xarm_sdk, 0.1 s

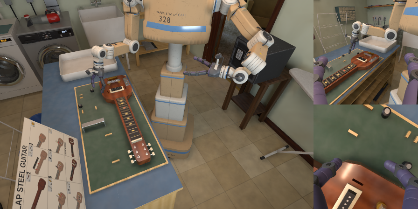R 378 -449 119, 30 -14 -94, -45 -89 -1, 72, tips 0 -49 146, 0 40 147. L 381 129 372, -25 -97 -7, -97 25 0, 126, tips 0 75 146, 0 -74 147. Base. Camera 1181 129 888, -68 -15 -71, -22 98 -1
right.set_servo_cartesian([378.4, -449.2, 119.2, -179.5, -19.1, -27.1])
right.set_gripper_position(485)
right.move_thumb(0.0, -48.9, 146.4)
right.move_index(0.0, 39.6, 146.8)
left.set_servo_cartesian([380.8, 128.9, 372.0, 176.7, -86.0, -101.3])
left.set_gripper_position(850)
left.move_thumb(0.0, 74.6, 146.0)
left.move_index(0.0, -74.1, 146.5)
base.move(0.0, 0.0, 0.0)

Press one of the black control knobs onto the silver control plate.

right.set_servo_cartesian([397.7, -473.0, 119.3, -179.9, -24.6, -19.0])
right.set_gripper_position(364)
right.move_thumb(0.0, -40.9, 146.4)
right.move_index(0.0, 27.6, 146.8)
left.set_servo_cartesian([380.9, 129.0, 372.0, 175.8, -86.1, -100.4])
